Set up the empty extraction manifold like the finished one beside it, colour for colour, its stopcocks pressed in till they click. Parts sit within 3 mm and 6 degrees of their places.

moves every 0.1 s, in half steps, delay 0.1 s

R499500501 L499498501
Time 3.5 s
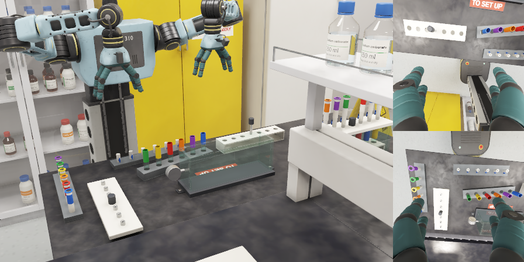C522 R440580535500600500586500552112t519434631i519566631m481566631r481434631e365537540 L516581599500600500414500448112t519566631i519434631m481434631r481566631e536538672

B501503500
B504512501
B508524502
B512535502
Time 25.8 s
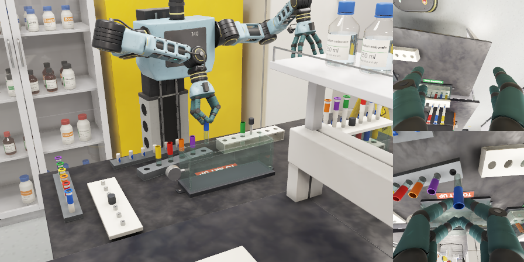C522 R511614562519591462591498541012t519486630i519515631m481506628r481494628e433541552 L618579656514597478584500554112t519566631i519434631m481434631r481566631e585567728

R620444570500442500500e588474517
R626446574501436499500e591484520
R628448576500432497500e588488523
R629448577500430497500e588496526
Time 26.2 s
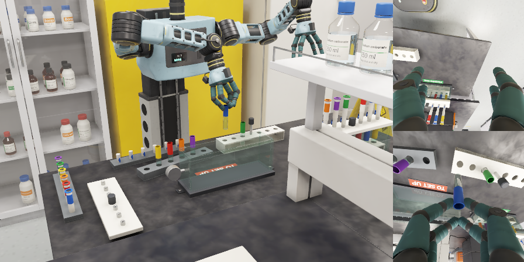C522 R531605573529591470573499568012t519486630i519515631m481506628r481494628e447536554 L618579656514597478584500554112t519566631i519434631m481434631r481566631e585567728

R629452580500430497500e589502530
R630458579500430497500e593512535
R629478580502432496500e596522540
R626508577502434496500e598538543
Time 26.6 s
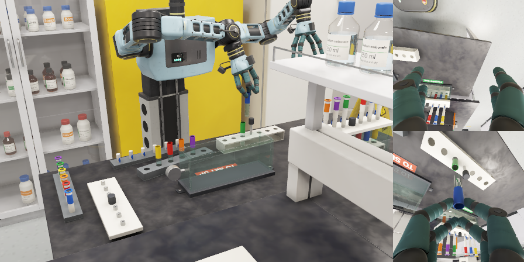C522 R553597586538591484542499591012t519486630i519515631m481506628r481494628e462536559 L618579656514597478584500554112t519566631i519434631m481434631r481566631e585567728

R610546568502442496500
R582580552500454497500
R549594534500468497500
R525584518
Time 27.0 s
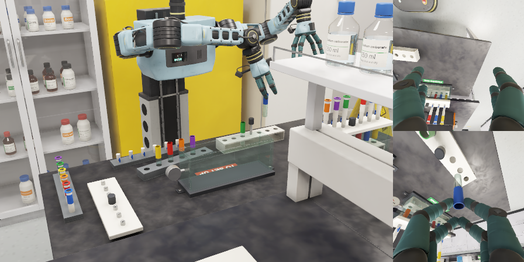C522 R570605597541591497512498599012t519486630i519515631m481506628r481494628e477543566 L618580656514597478584500554112t519566631i519434631m481434631r481566631e585567728

R507560507
R500534503500496497500
hold
hold
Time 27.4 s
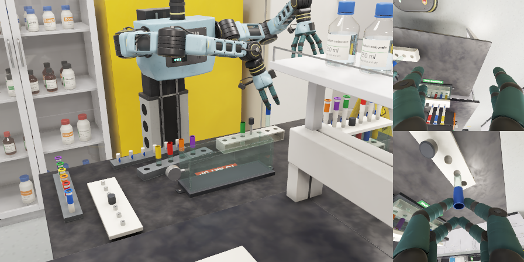C522 R572615599542591500506497600012t519486630i519515631m481506628r481494628e480550567 L618579656514597478584500554112t519566631i519434631m481434631r481566631e585567728

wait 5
R496498498
hold
hold
hold
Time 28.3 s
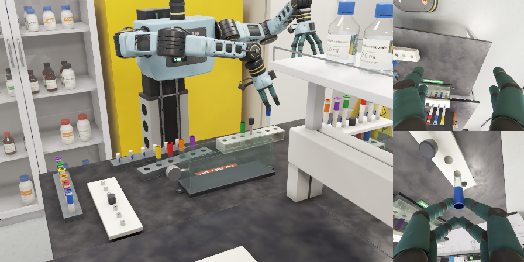C522 R572615598543590500506497600012t519486630i519515631m481506628r481494628e480551567 L618579656514597478584500554112t519566631i519434631m481434631r481566631e585567728

hold
R497504500
R497508500
R497512500500502500500
R497514500
R497514500
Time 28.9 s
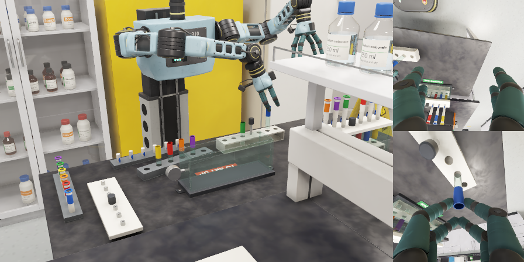C522 R572616598543590500506497600012t519486630i519515631m481506628r481494628e480551567 L618579656514597478584500554112t519566631i519434631m481434631r481566631e585567728

R496514501
R496514501
R497514500e504498504
R499514501e504500504
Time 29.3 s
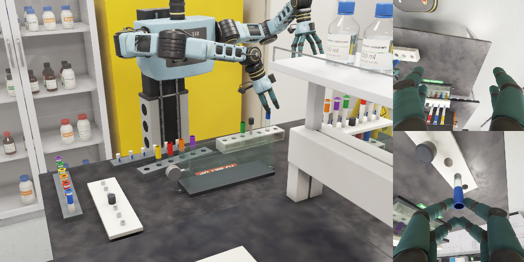C522 R572619598542591500507497600012t519486630i519515631m481506628r481494628e480552567 L618579656514597478584500554112t519566631i519434631m481434631r481566631e585567728

R499512501
R497514503
R497514500
R497514500
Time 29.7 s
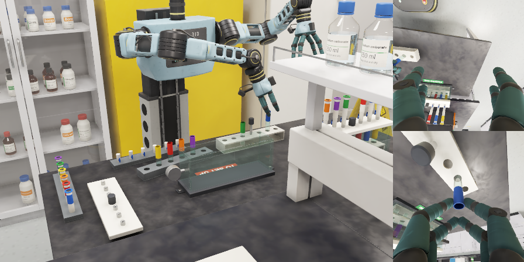C522 R572621598543591499507497600012t519486630i519515631m481506628r481494628e481553568 L618579656514597478584500554112t519566631i519434631m481434631r481566631e585567728

R497514500
R496514501
R496514501
R496514501
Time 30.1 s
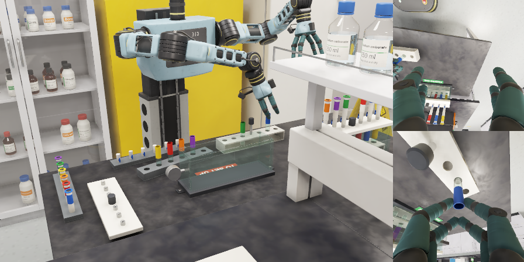C522 R572624598543590499507497600012t519486630i519515631m481506628r481494628e481554568 L618579656514597478584500554112t519566631i519434631m481434631r481566631e585567728

R497514500
R497514500
R497512500
hold
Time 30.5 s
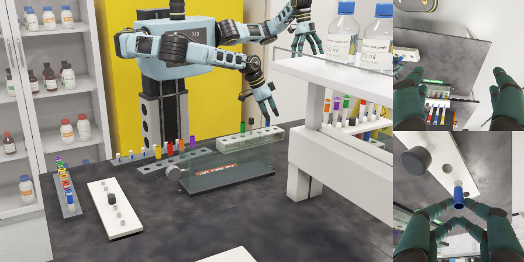C522 R572626598542591499507497600012t519486630i519515631m481506628r481494628e481555568 L618579656514597478584500554112t519566631i519434631m481434631r481566631e585567728

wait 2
Rt500505498i500491496m500496498r500504498
Rt500501500i500498500m500499500r500501500
Rt500498500i500502500m500502500r500498500
Rt500496500i500504500m500504500r500496500
Rt500496500i500504500m500504500r500496500
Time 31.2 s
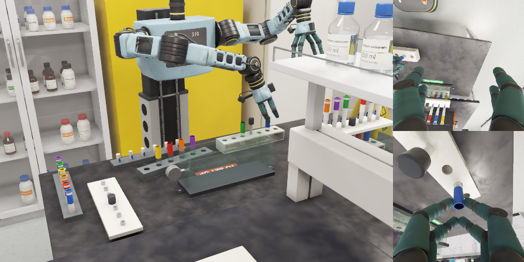C522 R572627598542591499507497600015t519485631i519516631m481507629r481493629e481556568 L618579656514597478584500554112t519566631i519434631m481434631r481566631e585567728

hold
Ri500501500m500507501r500493501
Rt500499500m500507502r500493502
Rm500507502r500493502
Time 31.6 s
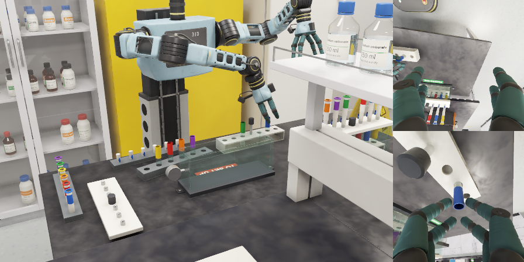C522 R572627598543591499507497600022t519482631i519519631m481513629r481487629e481556568 L618579656514597478584500554112t519566631i519434631m481434631r481566631e585567728

Rt500499500m500505502r500495502
hold
hold
R499480501
R496462501m500501500r500499500
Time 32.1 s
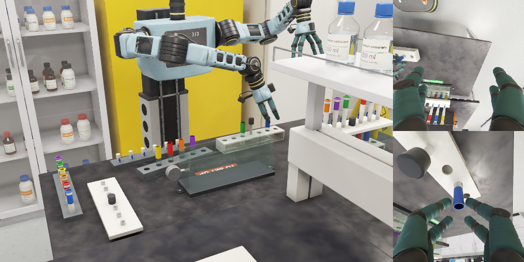C522 R572627598543591499507497600023t519481631i519519631m481518631r481482631e481556568 L618579656514597478584500554112t519566631i519434631m481434631r481566631e585567728

R489442497499498499500
R474436489499496499500
R439448469500492497500e436466456
R404468447500486494500e400472437
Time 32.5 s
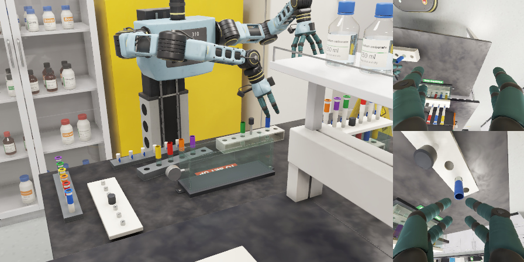C522 R571620598543590499506498600023t519480631i519519631m481519631r481481631e479552566 L618579656514597478584500554112t519566631i519434631m481434631r481566631e585567728

R373484431500480492500e366486427
R358494423500478492500e344494431
R351500422500476492500e327506443
R350502423500474492500e324510463
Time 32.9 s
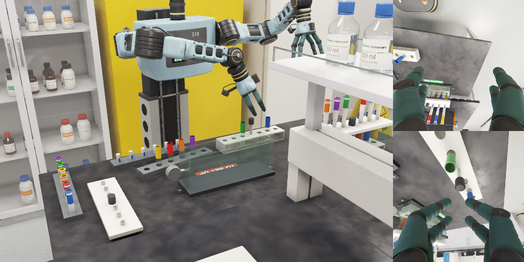C522 R554616587547588503497498600023t519480631i519519631m481519631r481481631e460549555 L618579656514597478584500554112t519566631i519434631m481434631r481566631e585567728

R351502424503474492500e315518481
R351502424503474492500e316520502
R351502422503474492500
R353502420503476492500
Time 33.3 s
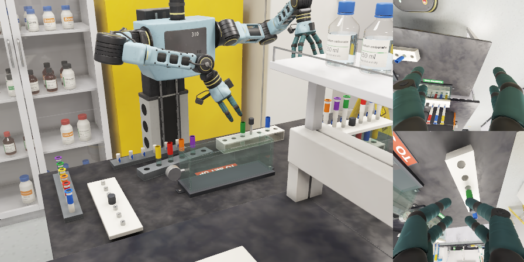C522 R530616575550586511483497598023t519480631i519519631m481519631r481481631e430551550 L618579656514597478584500554112t519566631i519434631m481434631r481566631e585567728

R359504425503478492500
R372506432502480493500
R399514448502484496500
R430518464
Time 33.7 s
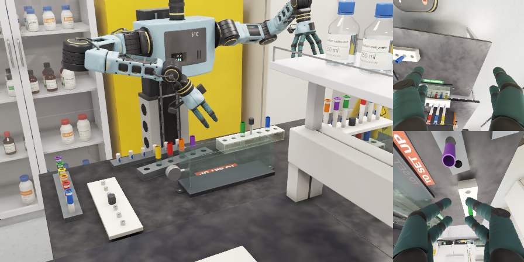C522 R507616562553583519470497595023t519480631i519519631m481519631r481481631e403556557 L618579656514597478584500554112t519566631i519434631m481434631r481566631e585567728

R460516480501494499500
hold
R492504497
hold
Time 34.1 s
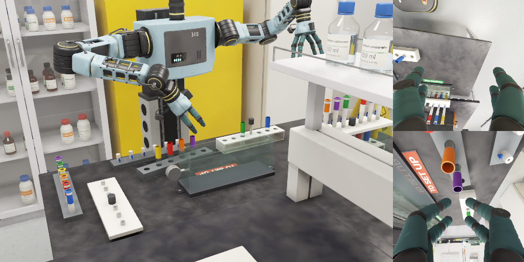C522 R499618557553582522466497594023t519480631i519519631m481519631r481481631e396558561 L618579656514597478584500554112t519566631i519434631m481434631r481566631e585567728

hold
hold
R496510501
R496520501
R496530501
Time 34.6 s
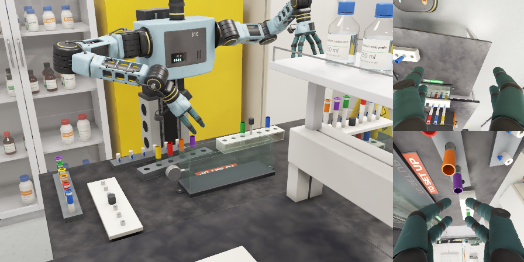C522 R499619557553582522465497594023t519480631i519519631m481519631r481481631e396559561 L618579656514597478584500554112t519566631i519434631m481434631r481566631e585567728

R497534503
R499534501e509500492
R499528501e507500496
R499518501
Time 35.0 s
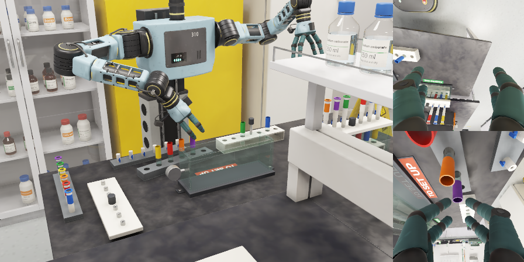C522 R498624557553582523465497594023t519480631i519519631m481519631r481481631e397560561 L618579656514597478584500554112t519566631i519434631m481434631r481566631e585567728

hold
hold
hold
hold
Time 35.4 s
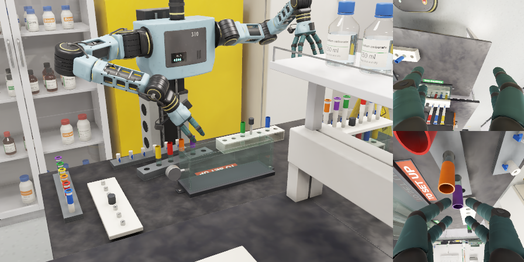C522 R498627557553582522465497594023t519480631i519519631m481519631r481481631e397560560 L618579656514597478584500554112t519566631i519434631m481434631r481566631e585567728

hold
hold
hold
R500500500
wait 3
Rt500504500i500495500m500495500r500505500
hold
Rt500504500m500495500r500505500
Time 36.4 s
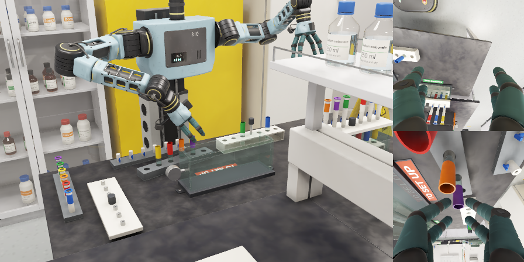C522 R498627557553582522465497594021t519481631i519519631m481519631r481481631e398560560 L618579656514597478584500554112t519566631i519434631m481434631r481566631e585567728

Rt500504500i500496500m500496500r500504500
Rt500501500i500497499m500497499r500503499
Rt500505498i500491497m500492497r500508497
Rt500508497i500486494m500488495r500512495
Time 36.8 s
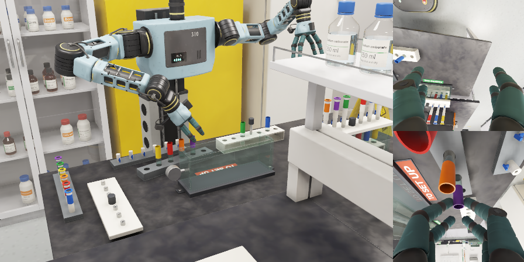C522 R498627557553582522465497594015t519485631i519516631m481513631r481487631e398560560 L618579656514597478584500554112t519566631i519434631m481434631r481566631e585567728

Rt500509496i500486494m500488495r500512495
R499496501t500510497i500485494m500491496r500509496
R499482501
R499464501
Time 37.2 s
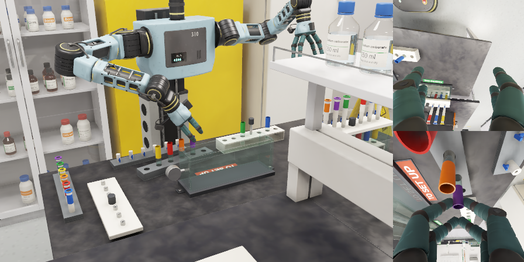C522 R498627557553582522465497594012t519485630i519514631m481506628r481494628e398560560 L618579656514597478584500554112t519566631i519434631m481434631r481566631e585567728

R500446503
R505436506
R533440524
R563452543
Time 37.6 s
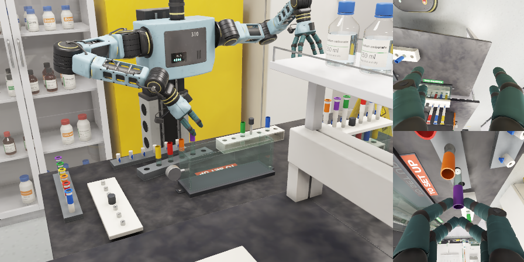C522 R499619557553582522466497594012t519486631i519514631m481506628r481494628e396558561 L618579656514597478584500554112t519566631i519434631m481434631r481566631e585567728

R590470561e580474457
R604482571
R611490575500498500500
R611494578
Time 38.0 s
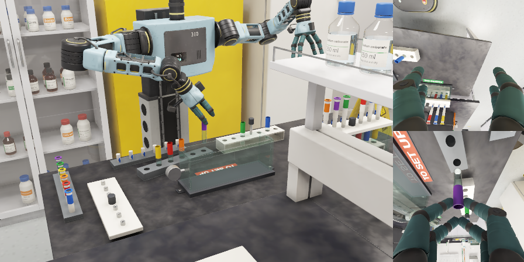C522 R511613565553582522466497594012t519486631i519514631m481506628r481494628e407555555 L618579656514597478584500554112t519566631i519434631m481434631r481566631e585567728

R608496575e626482473
R603500572e621486482
R581506557e600494491
R556514541e572500497
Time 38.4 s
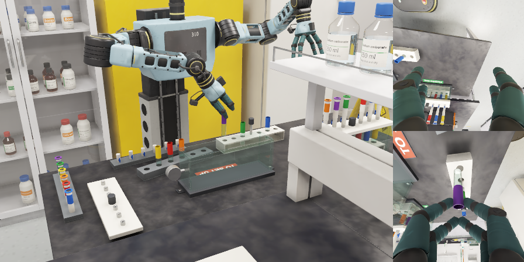C522 R529613577552583523465497593012t519486631i519514631m481506628r481494628e427552550 L618579656514597478584500554112t519566631i519434631m481434631r481566631e585567728

R530514524e543502499
hold
hold
hold
